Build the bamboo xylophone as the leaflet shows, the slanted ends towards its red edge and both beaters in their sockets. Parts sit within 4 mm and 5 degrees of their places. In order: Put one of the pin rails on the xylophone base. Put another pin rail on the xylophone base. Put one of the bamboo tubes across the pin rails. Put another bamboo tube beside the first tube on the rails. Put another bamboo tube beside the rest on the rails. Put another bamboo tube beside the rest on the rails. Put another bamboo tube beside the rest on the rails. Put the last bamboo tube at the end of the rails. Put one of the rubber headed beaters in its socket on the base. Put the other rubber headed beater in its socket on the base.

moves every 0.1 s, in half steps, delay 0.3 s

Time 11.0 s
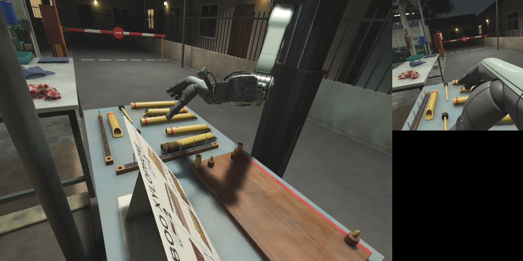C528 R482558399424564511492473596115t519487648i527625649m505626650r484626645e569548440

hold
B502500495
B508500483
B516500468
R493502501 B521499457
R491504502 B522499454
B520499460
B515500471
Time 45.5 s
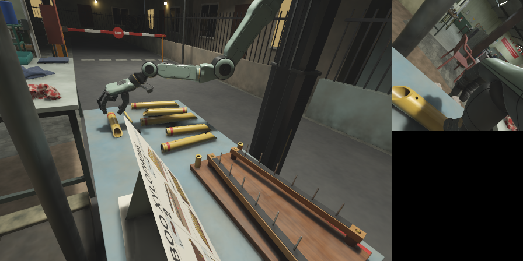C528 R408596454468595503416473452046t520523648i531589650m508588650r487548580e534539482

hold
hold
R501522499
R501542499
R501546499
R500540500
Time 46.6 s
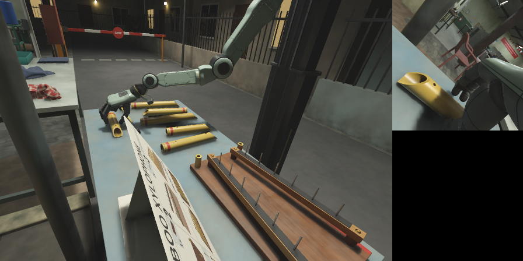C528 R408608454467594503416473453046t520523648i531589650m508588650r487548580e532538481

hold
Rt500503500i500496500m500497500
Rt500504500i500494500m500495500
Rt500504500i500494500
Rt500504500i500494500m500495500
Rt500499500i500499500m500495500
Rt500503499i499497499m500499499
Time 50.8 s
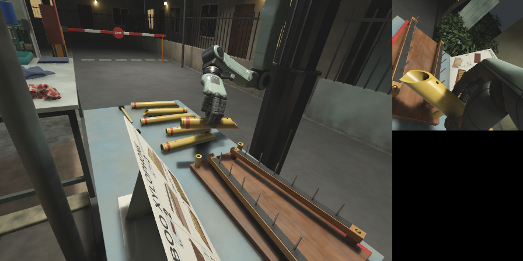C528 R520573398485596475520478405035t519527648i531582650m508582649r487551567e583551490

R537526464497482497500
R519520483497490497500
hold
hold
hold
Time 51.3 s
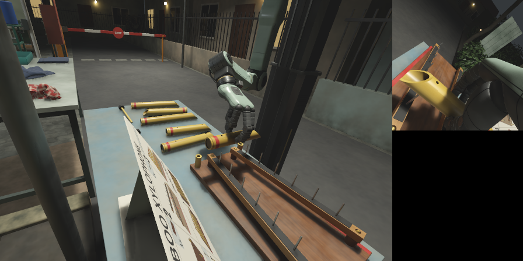C528 R539576380494596471547477415035t519527648i531582650m508582649r487551567e577550484

hold
R499504499
R499508499501498499500
R500510500
R500510500
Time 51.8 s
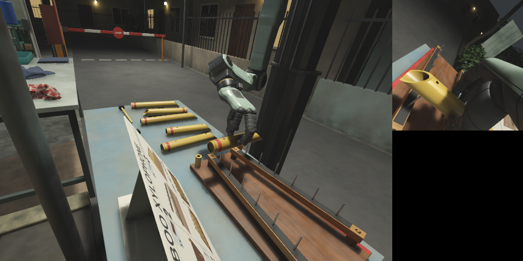C528 R540577380495595470548476416035t519527648i531582650m508582649r487551567e577550484

R500510500
R500510500
R500510500
R500510500
R500510500
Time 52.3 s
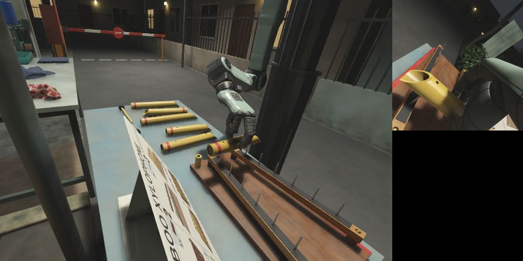C528 R539580379496596471549476416035t519527648i531582650m508582649r487551567e577550483

R500510500
R499510501
R500510503t503521495i499489497m499492498
R501510501
R500510500
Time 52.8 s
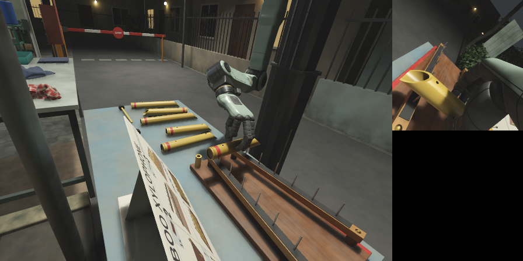C528 R539583379496596471549476416035t519527648i531582650m508582649r487551567e577550484

R500510500
R500510500
R500510500
R500510500
R500510500
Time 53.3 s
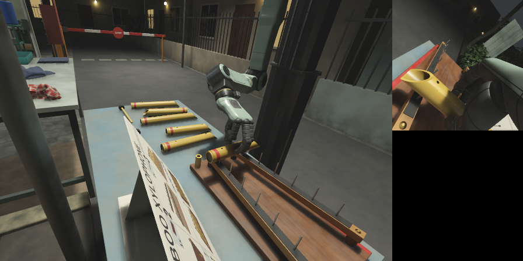C528 R539586380496596471549476416035t520527648i531582650m508582649r487551567e577550484

R500510500
R500510500
R500510500
R500510500
R500510500
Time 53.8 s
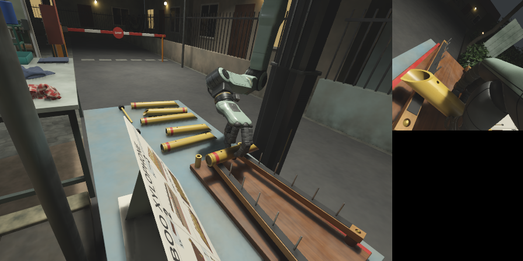C528 R539589380496596471549476416035t520527648i531582650m508582649r487551567e578550485

hold
hold
R501500501
hold
R500500500t502517496i499491498m500494498
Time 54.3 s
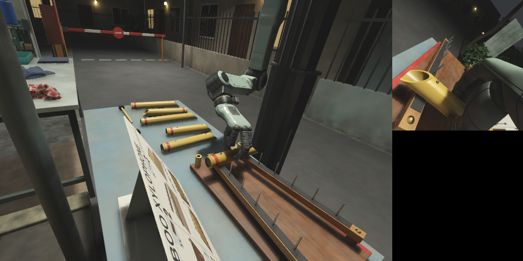C528 R539591379496595471549476416035t520527648i531582650m508582649r487551567e578550485

Rt501507499i500497499m500498499
Rt500499500i500501500m500501500
hold
Rt500499500m500501500
Ri500501500m500501500
Rt500498500i500503500m500503500
Rt500496500i500505500m500504500
Ri500503500m500503500
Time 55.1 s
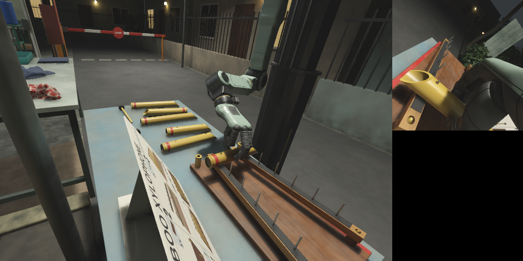C528 R539591380496596471549476416039t520525649i531583650m508583649r487551567e578550485

Rt500499500i500503500m500502500r500498505
R500498500t500501500r500499506
R500480500t500502500m500501500r500500508
R499460501r500499507
R494446511500500503500
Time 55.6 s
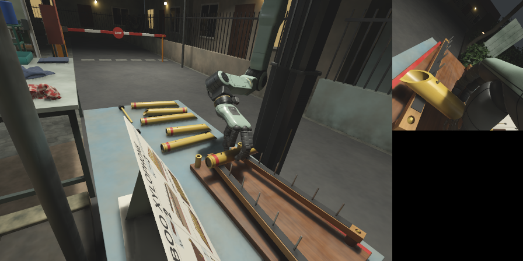C528 R539592380496596471549476416047t520522649i531588650m508588649r487550570e578550485

R487444528501500504500r500498503
R471462558505498509500r500499502
R456486585508498512500
R449504596508500512500
R449516599509502510500
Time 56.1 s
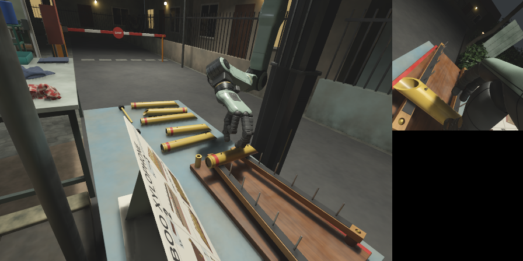C528 R537580384494595471549478416046t520524649i531589650m508588650r487548579e578550485

R449524599511502509500
R448528598509504508500
R448532598509506508500
R448532598509508508500
R448532598511508509500
